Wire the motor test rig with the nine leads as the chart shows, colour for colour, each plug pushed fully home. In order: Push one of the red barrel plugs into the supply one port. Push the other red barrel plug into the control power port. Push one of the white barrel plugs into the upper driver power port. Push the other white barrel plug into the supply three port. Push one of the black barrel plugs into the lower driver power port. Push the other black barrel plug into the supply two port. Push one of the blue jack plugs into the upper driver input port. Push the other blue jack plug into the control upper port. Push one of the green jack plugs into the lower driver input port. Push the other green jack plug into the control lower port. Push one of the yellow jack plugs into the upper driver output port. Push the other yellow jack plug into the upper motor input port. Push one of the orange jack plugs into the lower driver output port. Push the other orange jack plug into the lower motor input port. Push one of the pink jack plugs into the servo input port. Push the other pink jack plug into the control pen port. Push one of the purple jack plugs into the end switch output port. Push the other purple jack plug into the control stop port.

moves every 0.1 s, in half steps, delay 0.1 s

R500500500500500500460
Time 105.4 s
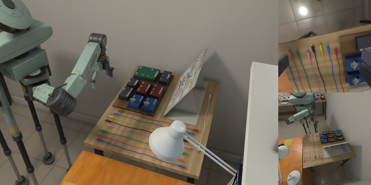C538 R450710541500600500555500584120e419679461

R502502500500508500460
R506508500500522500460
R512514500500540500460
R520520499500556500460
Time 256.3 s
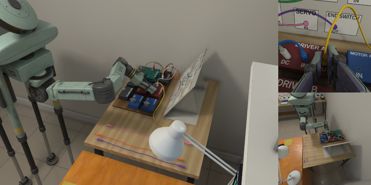C538 R520747573578560483480498402009e459692496

hold
hold
hold
R502510500
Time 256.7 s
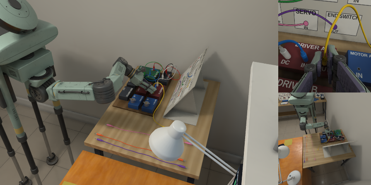C538 R520747573578560483480498402009e459692496

R502508498
R502510498
R502514498
R502518500
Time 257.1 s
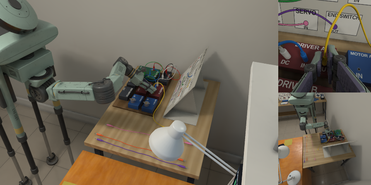C538 R520747573578561483480498402009e459692496

R502520500
hold
R502520500
hold
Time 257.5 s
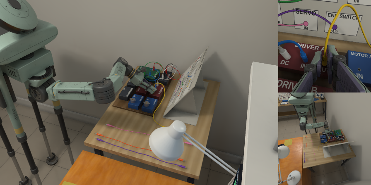C538 R520747573578560483480498402009e459692496

hold
R502512500
R502506500500500504514
R502504500500500504512
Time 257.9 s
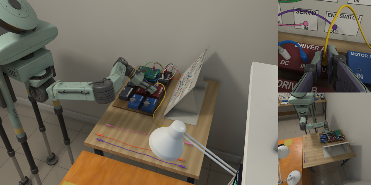C538 R520747573578560483480498402009e459692496

hold
R500502500
hold
hold
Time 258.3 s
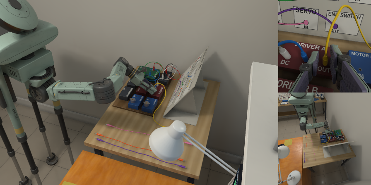C538 R521747573577561483480498402021e459692496

R482488505
R462470507500498504500
R456444510497494514500
R456424508493490526500
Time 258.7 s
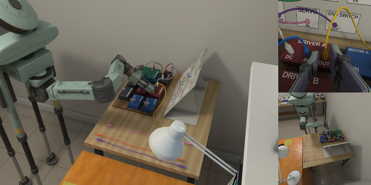C538 R515743574576563484481497402021e458690496

R454408508492482542500
R454394508488474556500
R462388495484460561500
R475396477484448561500
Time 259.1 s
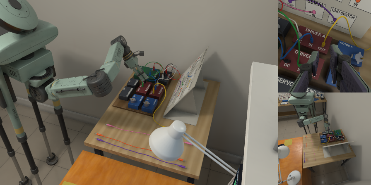C538 R505722576553584488501486401021e455680495

R498420450484438553500
R519446429483430541500
R543470406483424531500
R556488392485420521500e493526462
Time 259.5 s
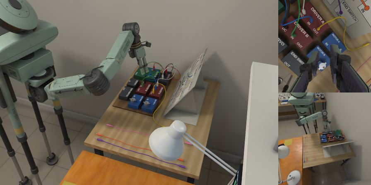C538 R506706563524597495553483417021e452676492

R560500390487422515500
R560508390488422512500e485504469
R558518396488420510500e485500473
R554528398490418510500
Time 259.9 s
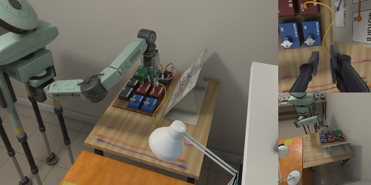C538 R519707539514599497592486463021e450680484

R551548406490416510500
R543566420492416510500e502528488
R534584433494416510500e499528486
R526598441496418508500
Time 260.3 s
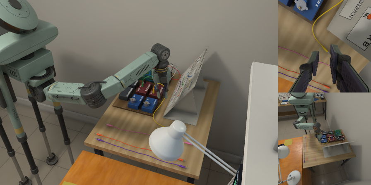C538 R530718520507600499596494526021e449684481

R520604451498424508500
R517600461498434508500
R511590476498452504500
R504578490500470502500
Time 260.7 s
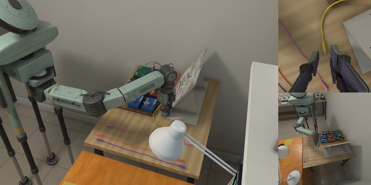C538 R534740510500600500570500571021e451695478

R498570496500486500500
R496562498500496500500
R498534500
R498512500
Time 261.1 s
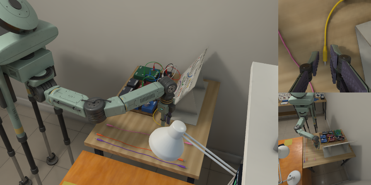C538 R534755509500600500563500578021e450703476

hold
hold
R500512502500498500500
R500524506
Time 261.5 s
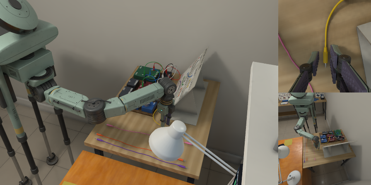C538 R534755509500600500563500578021e450704475

R500528506
R498522504
hold
R500504500
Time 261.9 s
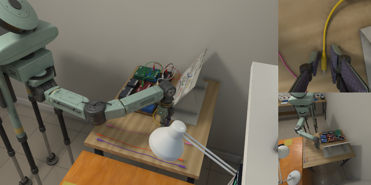C538 R533761510500600500562500578021e450706475

hold
R500500500500500500479
hold
hold
hold
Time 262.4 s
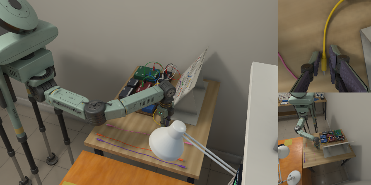C538 R533761510500600500562500578014e450706475

hold
hold
hold
hold
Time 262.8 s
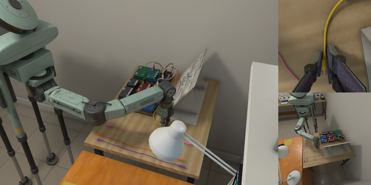C538 R533761510500600500562500578009e450706475

R498472506500502498500
R496446512500508496500
R493438522498528492500
R489448530497550486500
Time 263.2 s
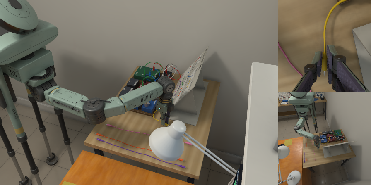C538 R533753512502600499567499575009e450703475

R485452537497566478500
R483456539499574474500
R484458545503576474500
R482462549507576472500e492482494
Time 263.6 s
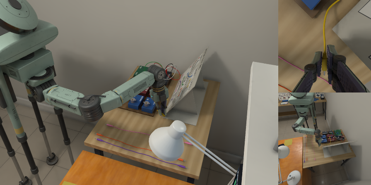C538 R529743520518598493593486533009e447696472

R478466547511574470500
R478470545515574469500
R478470547517574469500
R478472549521572467500
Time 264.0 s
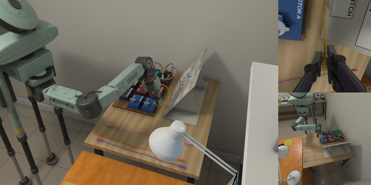C538 R525735530534593486590464477009e445692471

R476474549523570465500
R474478547525568465500e509494514
R474478551529568463500e515500519
R476478551533566461500
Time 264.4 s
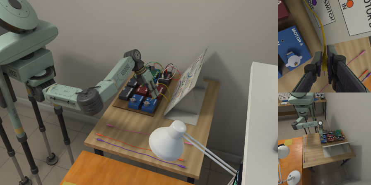C538 R519730541549585480554452430009e446689474

R476480551534564459500
R478482549537560459500
R486486547538558459500e517480537
R494496542540554458500e517484539
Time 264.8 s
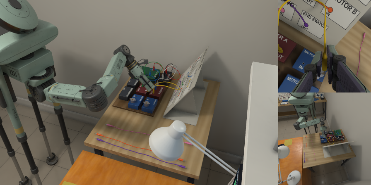C538 R514725552564573475501467406009e450689480

R503514528537546463500
R514536511531534471500e513514516
R520552499519520481500e504504506
R518558493510508492500e504514502
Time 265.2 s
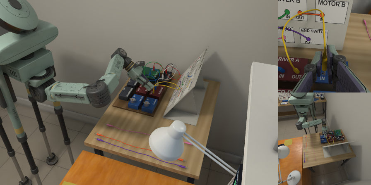C538 R516730557572562470466495406009e454688486

R518556491
R518546489
R510526494500500500500
hold
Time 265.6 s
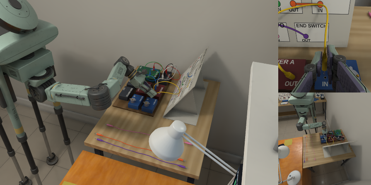C538 R520742555573562470464498407009e455692486

R500500500
hold
hold
R496506500
R494512498
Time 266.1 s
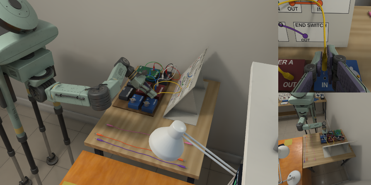C538 R520742555573562470464498407009e455693486

R496514498
R498510500
R500508502
R500508502
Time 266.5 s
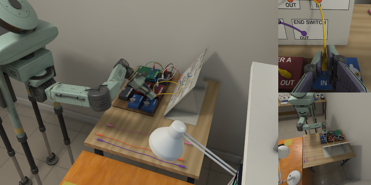C538 R519744555573561470464498407009e455694486

R498504502
R494498502
R490494504
R488494504
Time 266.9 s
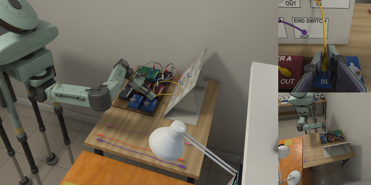C538 R519745555573561470464498407009e455694486

R492498504
hold
hold
hold
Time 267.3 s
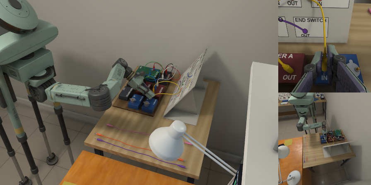C538 R517744556573562470464498407009e455694486

R510492496
R518484491500498500500
R514488491
hold
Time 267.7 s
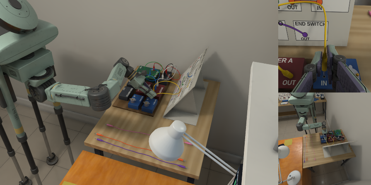C538 R519742555573562471464498407009e455693485

hold
hold
hold
R500508502
R498516504
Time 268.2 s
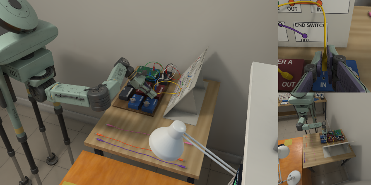C538 R520742554573562471464498407009e454693485

R498516504
R498512502
R498508502
R498510502
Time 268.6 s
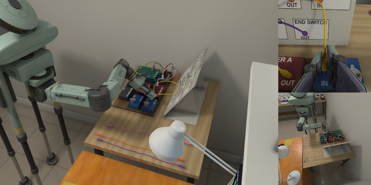C538 R520744555573561471464498407009e455694486

R494508502
R492502502
R488498506
R486498507
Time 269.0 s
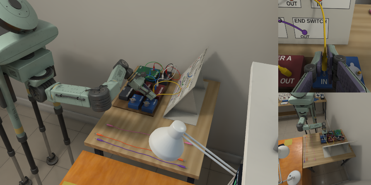C538 R519745555574561471464498407009e455695486

R490500506
hold
hold
hold
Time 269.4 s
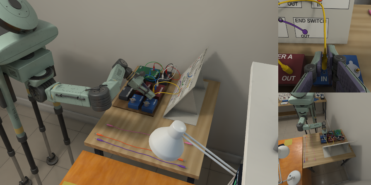C538 R517744556574561470464498407009e455694486

R490502506
R484502509
R480504509
R482506509
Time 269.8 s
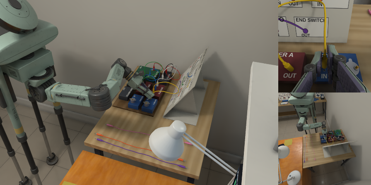C538 R516744556574561470464498407009e455694486

R490510504
R496514502
R498514502
R500518502
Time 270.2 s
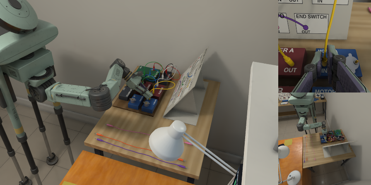C538 R514745557574561470464498407008e455695487

R500522502
R502522502
R502518502
hold
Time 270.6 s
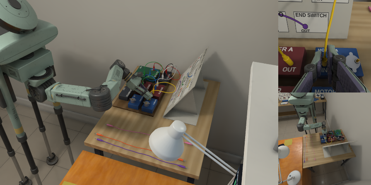C538 R514746557574560470464498407008e456695487

hold
R500516502
hold
hold
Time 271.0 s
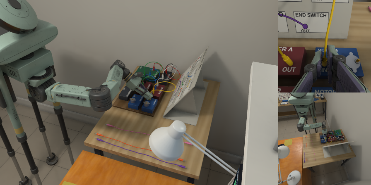C538 R514746557574560470464498407008e456696487

R500510502
R500506502502498504514
R500504502502500502512
R500504502502500502500
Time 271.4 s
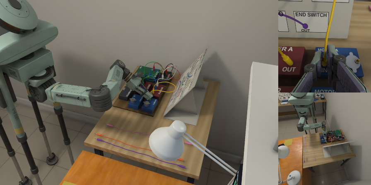C538 R514747557574561471465498407011e456695487

hold
hold
hold
hold
hold
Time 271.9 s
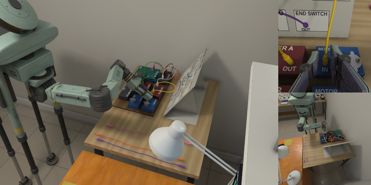C538 R514747557573562471464498407021e456696487

R482486507e498482502
R464470513500500502500e496460510
R454448514504500512500e488444506
R452428512509500522500e482448495
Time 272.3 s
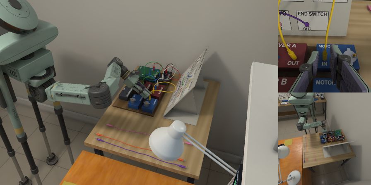C538 R509742559572563471465498406021e455692487

R446412512513500536500
R442404508518502547500
R434402490522502553500e469460473
R425410469522502553500e458460460
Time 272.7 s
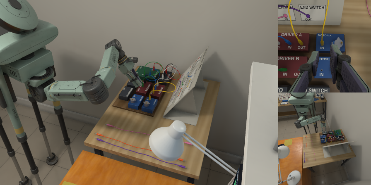C538 R497723561551583479464499407021e451683485

R422436441520500547500e448476440
R427466417515500537500e433488420
R432496400511502528500e425508411
R436518390507502520500e409510407
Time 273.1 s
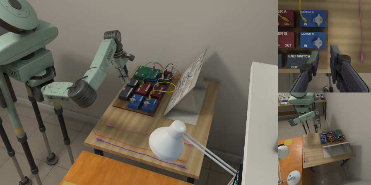C538 R480711546523597492464500407021e439676472

R440532388505502516500e399518410
R442538388504502512500e385514418
R444544394504502512500e389524430
R446546402502502512500e392522444
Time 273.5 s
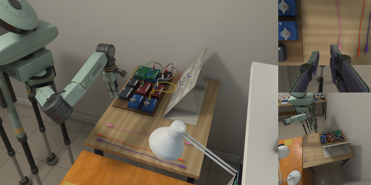C538 R467718522513599496463501407021e417680452

R446558406502502512500e390526454
R449566414504502512500e397536462
R451578424504502512500e399524474
R454584438502502510500e413526481
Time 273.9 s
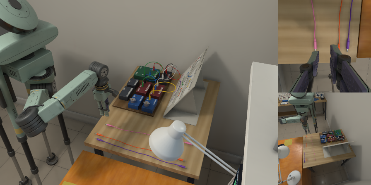C538 R456731502505600499462501408021e393687441

R466582457500502506500
R481576477500500504500
R492566490
R498554498
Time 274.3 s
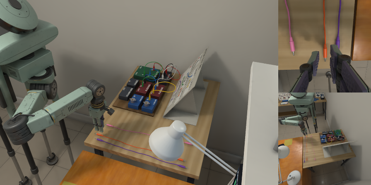C538 R449749494500600500461500408021e379694438

R500530500
hold
hold
hold
R498512500
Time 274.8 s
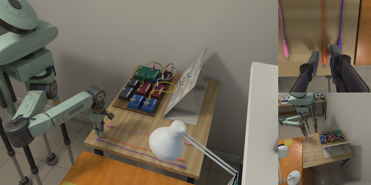C538 R449755494500600500461500408020e379698437

R498526502500498500500
R500528502
R502524500
R502514500
